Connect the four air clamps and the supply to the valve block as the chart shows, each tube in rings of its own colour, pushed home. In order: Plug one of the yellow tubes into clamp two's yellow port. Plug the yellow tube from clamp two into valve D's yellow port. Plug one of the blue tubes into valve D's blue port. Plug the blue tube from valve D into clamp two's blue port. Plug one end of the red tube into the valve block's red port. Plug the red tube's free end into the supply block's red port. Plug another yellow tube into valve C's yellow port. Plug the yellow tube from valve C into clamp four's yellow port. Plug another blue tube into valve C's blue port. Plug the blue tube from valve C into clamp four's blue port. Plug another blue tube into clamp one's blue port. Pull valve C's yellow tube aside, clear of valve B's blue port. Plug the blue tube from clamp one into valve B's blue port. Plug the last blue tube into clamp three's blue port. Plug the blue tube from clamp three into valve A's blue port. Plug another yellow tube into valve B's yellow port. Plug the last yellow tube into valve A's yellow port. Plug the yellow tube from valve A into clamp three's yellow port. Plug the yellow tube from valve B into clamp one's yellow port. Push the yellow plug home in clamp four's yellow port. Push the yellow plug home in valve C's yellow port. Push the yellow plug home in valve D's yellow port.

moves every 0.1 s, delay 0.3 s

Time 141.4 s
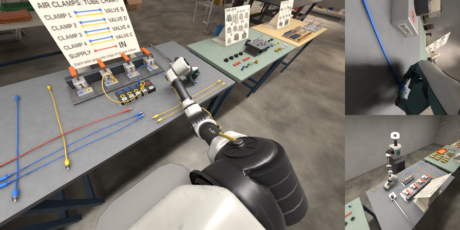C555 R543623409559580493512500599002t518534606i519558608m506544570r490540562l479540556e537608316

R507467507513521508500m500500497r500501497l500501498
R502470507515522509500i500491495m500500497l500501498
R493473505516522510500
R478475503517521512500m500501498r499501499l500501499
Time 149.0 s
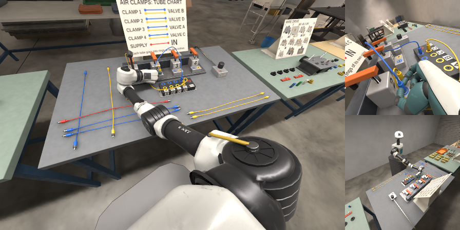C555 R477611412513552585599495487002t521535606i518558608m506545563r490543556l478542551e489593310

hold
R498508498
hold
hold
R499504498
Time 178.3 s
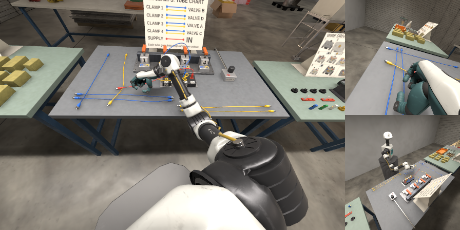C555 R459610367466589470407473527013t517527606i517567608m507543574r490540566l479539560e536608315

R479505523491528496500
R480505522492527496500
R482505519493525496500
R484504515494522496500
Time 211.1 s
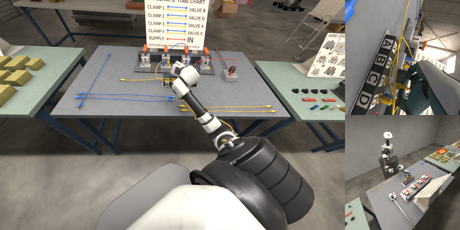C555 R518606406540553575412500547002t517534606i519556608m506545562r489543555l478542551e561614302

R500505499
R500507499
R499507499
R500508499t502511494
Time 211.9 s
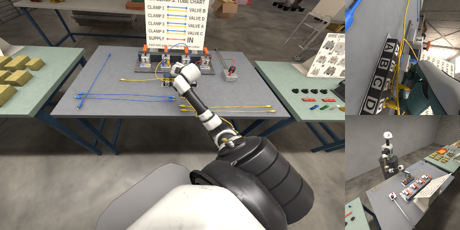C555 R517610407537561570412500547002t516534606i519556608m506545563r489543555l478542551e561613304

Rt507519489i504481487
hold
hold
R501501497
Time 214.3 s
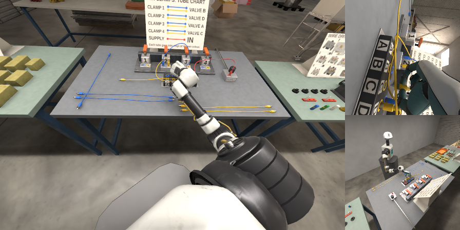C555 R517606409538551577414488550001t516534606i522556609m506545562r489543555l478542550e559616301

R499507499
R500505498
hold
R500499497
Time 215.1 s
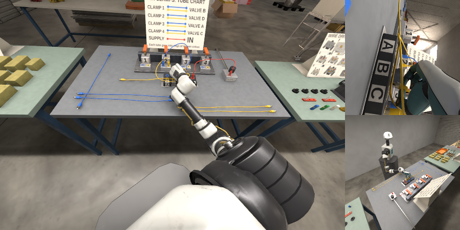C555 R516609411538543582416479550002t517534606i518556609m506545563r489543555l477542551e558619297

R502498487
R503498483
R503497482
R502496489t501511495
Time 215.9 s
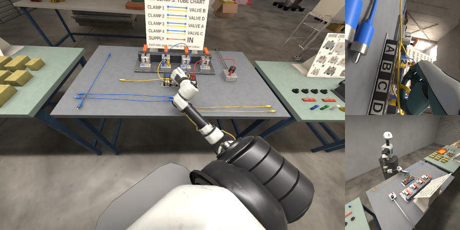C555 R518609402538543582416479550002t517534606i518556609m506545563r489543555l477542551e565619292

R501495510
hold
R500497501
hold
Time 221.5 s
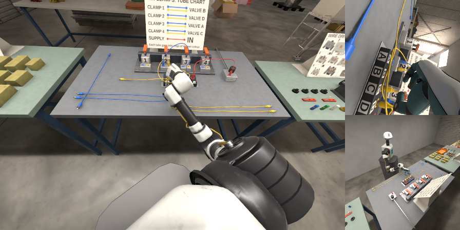C555 R512601396544548576416493554014t517527607i517567608m506543574r490540566l479539560e551622294

R476482465486514523500
R472485466486512523500
R467486468485511524500
R459489475485509524500
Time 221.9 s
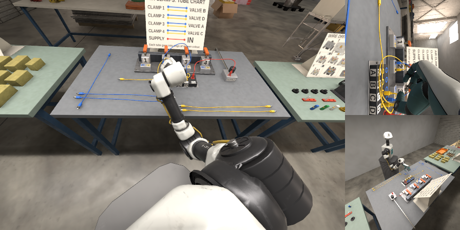C555 R504593382541572556433482572013t518527607i517567608m506543574r490540566l479539560e529622296

R451492484485507524500
R444496495485506523500
R440500505486506521500
R439505515487506519500
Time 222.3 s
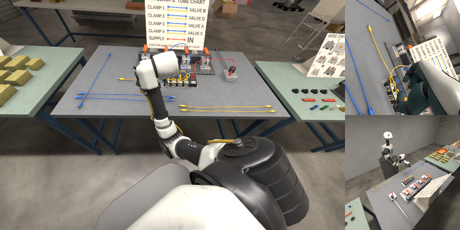C555 R489589370518592534451478584013t518527607i517567608m506543574r490540566l479539560e507617296

R440510521488506517500
R446518529490509516500
R452525535490512515500
R463531539491514515500
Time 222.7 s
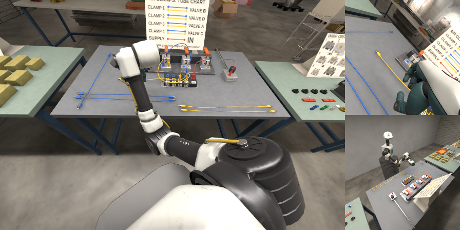C555 R463591373492599514464484592013t518527607i517567608m506543574r490540566l479539560e493609296

R473532540493515514500
R483531537495515512500
R489527534496514511500
R493523529497512510500
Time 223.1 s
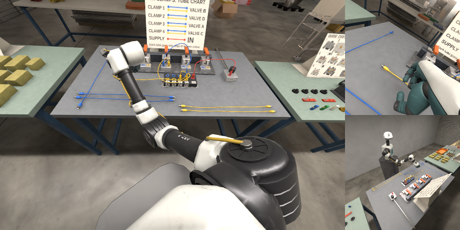C555 R443602387473596502483493598013t518527607i517567608m506543574r490540566l479539560e490602302

R496518523498510509500
R498510514499506506500
R500503506500503503500
hold
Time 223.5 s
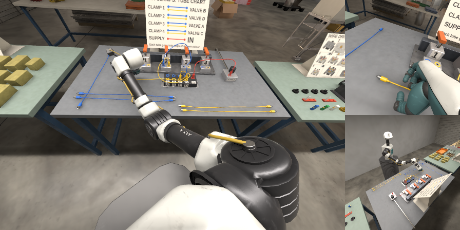C555 R438613400459591501502499600013t518527607i517567608m506543574r490540566l479539560e492598308

hold
R490501500501499500500
R479504502501498500500
R471508503501497500500
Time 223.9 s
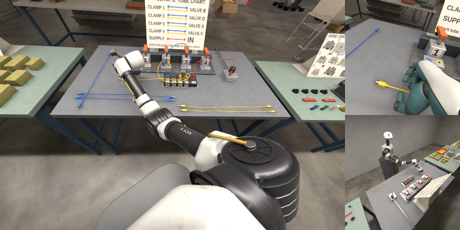C555 R437615403456590502506501600013t518527607i517567608m506543574r490540566l479539560e493597309

R472511503501497499500
R479515502
R488516501t500505499i501495500
R495515499
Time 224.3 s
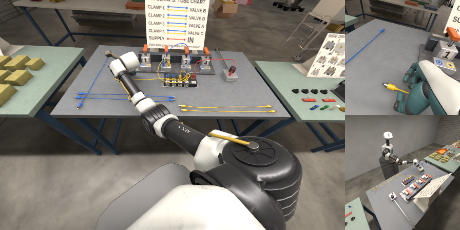C555 R428618405456590501503500600013t518527607i517567608m506543574r490540566l479539560e489593310

R498510499t500504500i501495500
Ri500495500
R501501498i500495500
Rt499501500i500495500
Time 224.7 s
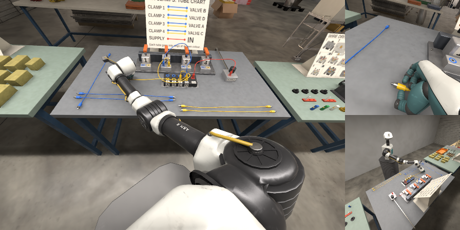C555 R424625405456590501502499600007t518531606i518563608m506543574r490540566l479539560e486588311

Ri500499500
Rt500506497i501493497m500500498r500500499l500500499
Rt501514493i503486492m500500497r500500497l500500497
Rt502520489i504482488m500500497l501500497
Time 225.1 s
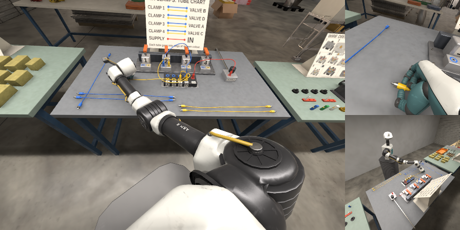C555 R423625406456590502502499600003t518533606i518558608m506543574r490540566l479539560e486588311

R500501498i504482489m500500497r500500497
Rm500500497r500500497l501501497
Rm500500497
R501500498m500500497r500500497l500500498
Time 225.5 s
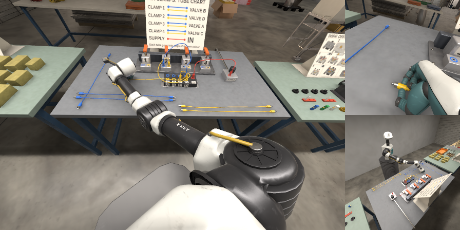C555 R423625406456590502502499600001t518534605i519556607m506543571r490540563l479539557e486588311

R503493499500499500500m500500497r500500497l500500498
R507483501501498500500
R512469504503495499500t502517490i503484489m500500497r500501497l500501498
R518461507505491498500t502513493i503488493m500500497l500501498
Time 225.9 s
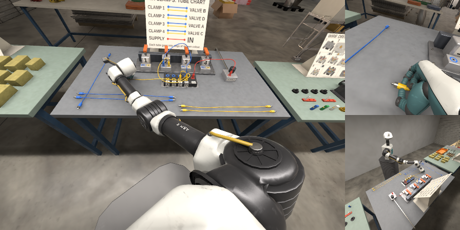C555 R423625406456590502502499600000t518535606i519556607m506543567r490540560l479540555e486588311

R524455511509485497500t501508496i501492496l500501498
R530453515512480496500m500501498r500501499
R534454517515477495500t501510495i502491495l500501499
R538457518517476494500m500502499r499502499
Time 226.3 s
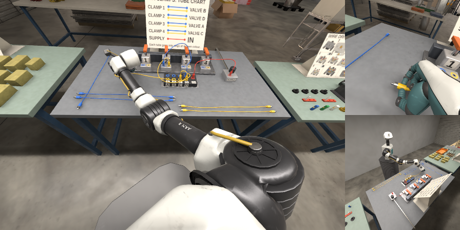C555 R429613408458591502492494599001t518534606i518556608m507543564r490540557l479541552e489589313

R543460518519476494500m500501500
R548463518519477493500t501512494i502489493
R554468517520479493500t502514493i503487492r500501500
R559472515520480492500t502516491i503485490
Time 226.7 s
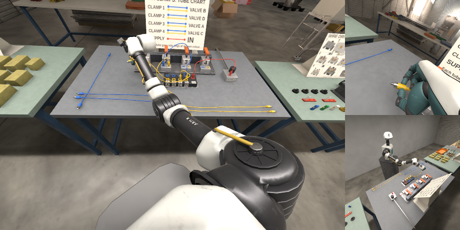C555 R444595416463592510460474588002t518534606i519557608m507545562r490542556l478542551e499588320

R563480512518481491500t503517490i504484490
R565484510517483491500t503519488i504482488
R567491507516485490500
R568495505515486490500t502517490i503484490
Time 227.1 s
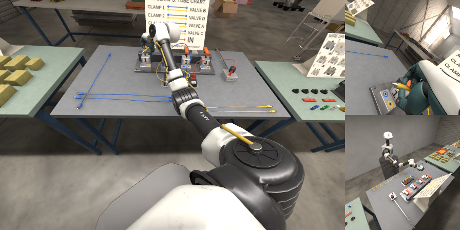C555 R467583424468591526433459562002t517534606i519556608m507545562r490543556l478542551e517586329

R567497503514487489500t503519489i504483488
R567500501513488489500t502517490i503484489
R568502499514488488500t502513493i502488493m500500499r500501499
R569503498515488488500t501509495i501491495
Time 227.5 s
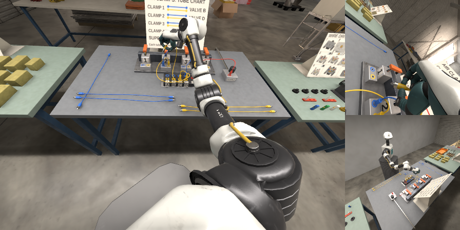C555 R495581428474588541416459536002t518534606i519556608m507545562r490543556l478542551e540584332

R567504498518488489500i501492495
R564507499520488489500
R555509503522490490500t501508496m500500501
R548512506523492491500
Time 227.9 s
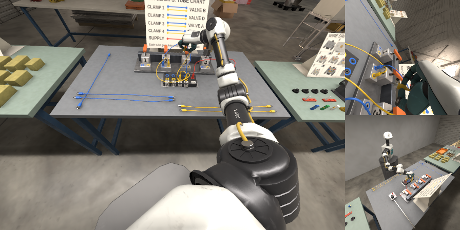C555 R524582430481581555406469513002t518534606i518556608m507545562r490544555l478542551e562579329

R541515509523495492500
R538517511523499493500
R534518511520502493500
R532519509518504492500
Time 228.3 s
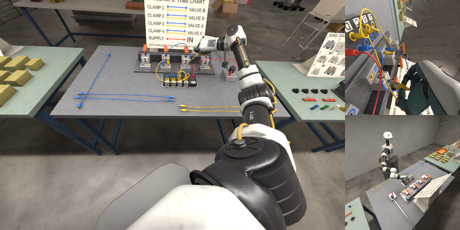C555 R546587433483563576402482492002t518534606i518557608m507545562r490544555l478542551e579573322

R527519507514504493500t501510495i502491495
R523519504511504494500t501509496
R515518502507504496500t501510495
R509515500505503497500t501509496
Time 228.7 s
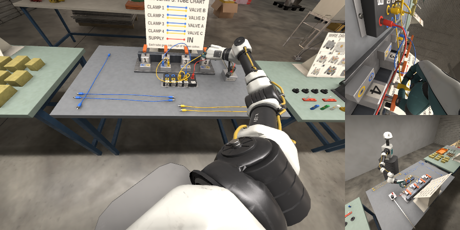C555 R561595439490541591400494492002t518534606i519557607m507545562r490544555l478542551e585572319

R503508498
R501502497
hold
hold
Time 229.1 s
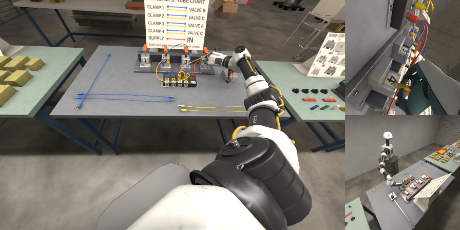C555 R567602441496532595400500496002t517534606i519557608m507545562r490544555l478542551e585574318

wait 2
R499497497
hold
R499497497
R499497497
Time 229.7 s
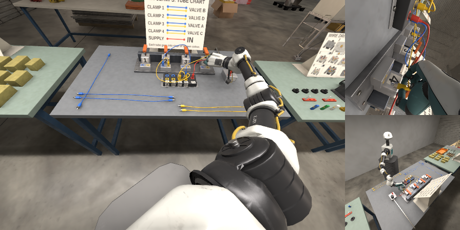C555 R567602441496532595400500496002t517534606i519557608m507545562r490544555l478542551e585574318

hold
hold
hold
hold
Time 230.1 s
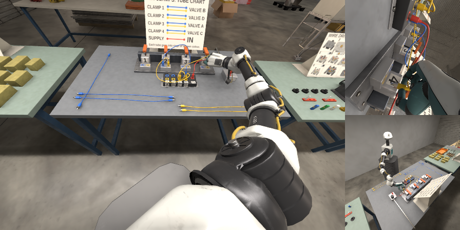C555 R567602440496532595400500496002t517534606i519557608m507545562r490544555l478542551e585574317

R500498498498502502500
R500499498496503505500
R500501498496503506500
R500502498496503505500
R499504498
R499505497499501501500
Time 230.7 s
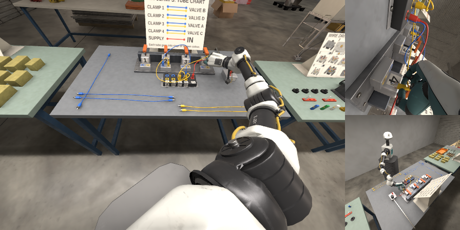C555 R567603440497535594400497498002t517534606i519557608m507545562r490544555l478542551e585574317

R499505497
R500504497t502509495i501492496
hold
hold
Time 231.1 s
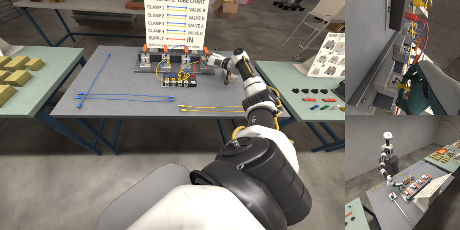C555 R567605440498539592400492501002t517534606i519557608m507545562r490544555l478542551e584575318

hold
R500503498
R499507498
R499509498t502510495i501491495
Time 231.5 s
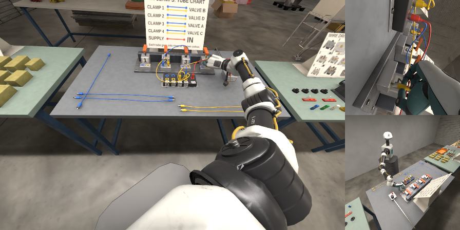C555 R567607440498539592400492501002t518534606i519557608m507545562r490544555l478542551e584576318

R499510498t503512494i502489494r500499500
Rt504514493i503487493
R499505498t504515491i503485491
Rt504517490i503484490
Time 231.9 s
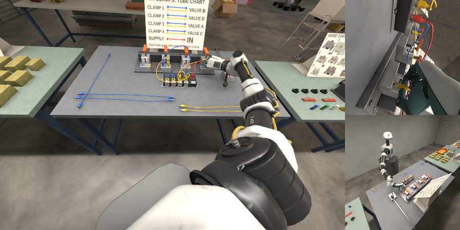C555 R567608441498538592400492501002t517535606i518557608m507545562r490544555l478542551e583577319

Rt504519489i504482488
hold
hold
R499504498
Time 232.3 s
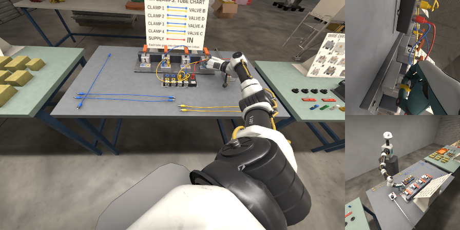C555 R567610441498538592400492501002t517535605i519557608m507545562r490543556l478542551e582577319

R499505498
R499505498
hold
hold
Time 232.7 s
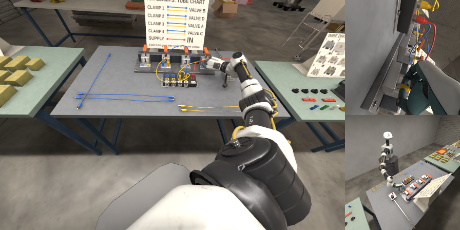C555 R567610441498538592400492501001t517535606i518557608m507545562r490543556l478542551e582578319

R499501498
R499498498
R499496498
R499495498
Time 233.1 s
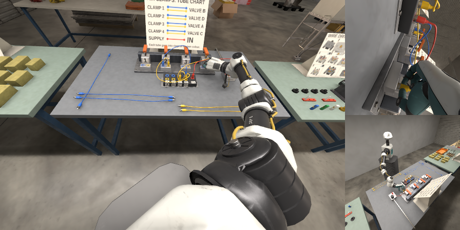C555 R567611441498538592400492501001t517535606i518557608m507545562r490543556l478542551e582578319

hold
Rt504515492i503486491r499501500
Rt503512494i502488493
Rt503513493i503487493
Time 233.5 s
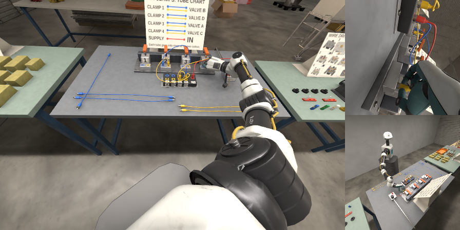C555 R567610440498539592400492501001t518535606i519557608m507545562r490543556l478542551e582577318

Rt501511494i500489493
Rt500504498i498495497
Rt500499500i500501500
Rt500496501i500503500
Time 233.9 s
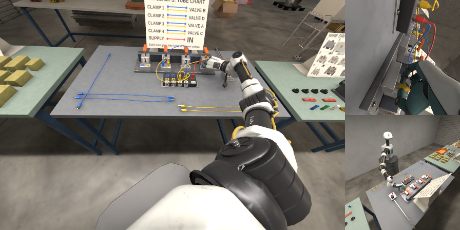C555 R567610441498539592400492501002t519534606i519557608m507545562r489543556l478542551e583577318

Rt500495501i500505500
Rt499492501i499510499m500499505r500499502l500498504
Rt499495500i499508500m500498507r501497504l500499503
Rt499499499i499504500m500499508r501498507l501498506
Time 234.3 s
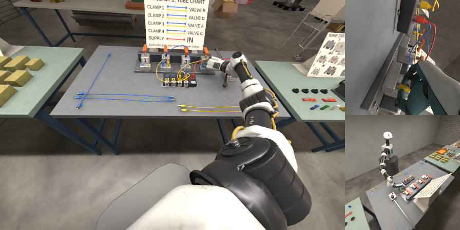C555 R567610440498539592400492501006t518532607i518559608m507545562r489543556l478542551e583577318

R500497497t500501499m500500506r500499504l501499503
R500495494m500500505l500500502
R500493489r500500502l500500502
R500491484r500500502l501499502
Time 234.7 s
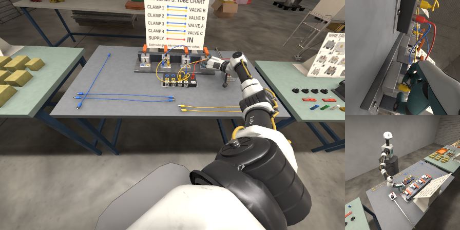C555 R567610441498539592400492501014t517527607i518567608m507543570r490541561l478540555e583577318

R500490482r500500502l501499503
R498491484496498503500r500500502
R496493488491497505500
R493491489485495508500
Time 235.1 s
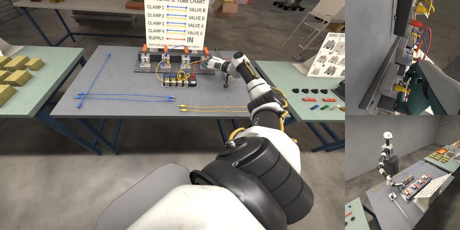C555 R567608436498539592400492502013t518527606i517567608m507543574r490541564l479539558e588574315

R490488487481495509500r500499501
R486482484478495510500
R480475482475495510500
R473468483475497509500
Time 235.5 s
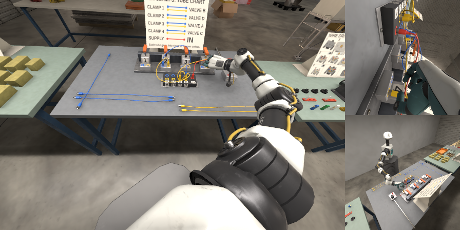C555 R565606432490552585401483498013t518527606i517567608m507543574r490541565l479539560e592569314

R466463485477499508500
R459460489480502506500
R453460492481505505500
R448469495482508505500
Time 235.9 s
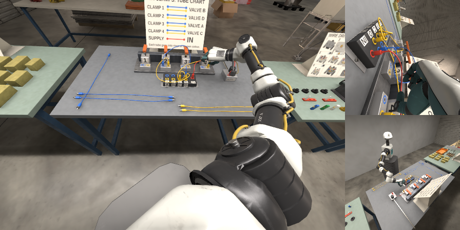C555 R556596425477575562404470501013t518527606i517567608m507543574r490540566l479539560e588568317

R446479495483511505500
R446491495483513504500
R449498494484515503500
R455502494486515503500
